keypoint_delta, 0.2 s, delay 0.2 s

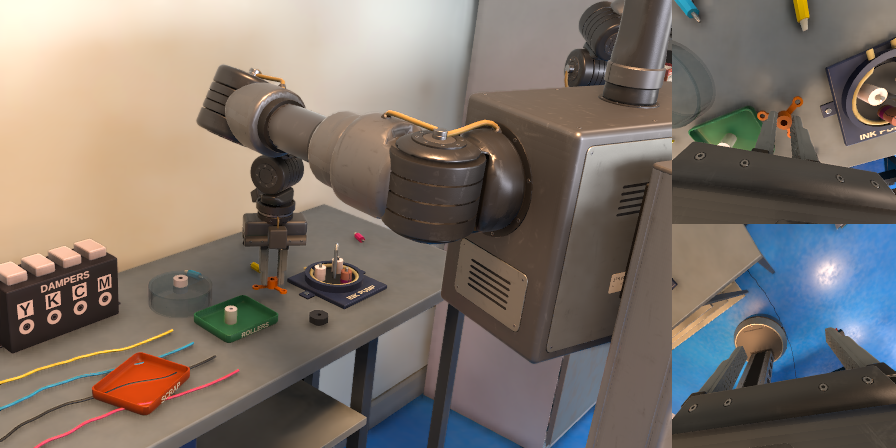R 479 451 1414, 0 100 0, 87 0 50, 110. L -68 651 1309, 0 100 0, 98 0 21, 20. Base. Camera 700, 3 38 93, 100 -8 0

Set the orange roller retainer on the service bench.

R501500500 L500529500513500504488500498 B500500500
